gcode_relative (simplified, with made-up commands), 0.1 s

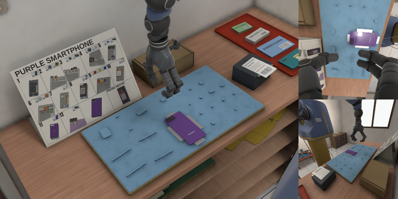R 687 17 183, 1 0 -100, -99 11 -1, 50, tips 0 -37 160, 15 35 161, -15 35 161. Camera -46 645 1034, 58 -45 -68, -67 -74 -8

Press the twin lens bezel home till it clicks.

M2
